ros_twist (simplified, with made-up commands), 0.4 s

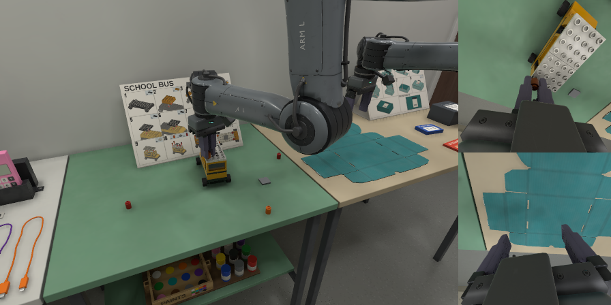R 170 -290 965, 0 0 -100, 0 -100 0, 94. L 321 232 911, 0 0 -100, 0 -100 0, 14. Base. Camera -282 600 1332, 69 -51 -51, -60 -80 0

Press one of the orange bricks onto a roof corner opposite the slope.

right_twist: {linear: {x: 0.000, y: 0.000, z: 0.000}, angular: {x: 0.00, y: 0.00, z: 0.00}}
right_gripper: {position: 0.094}
left_twist: {linear: {x: 0.002, y: -0.003, z: -0.010}, angular: {x: 0.00, y: 0.00, z: 0.02}}
left_gripper: {position: 0.007}
cmd_vel: {linear: {x: 0.000, y: 0.000}, angular: {z: 0.000}}
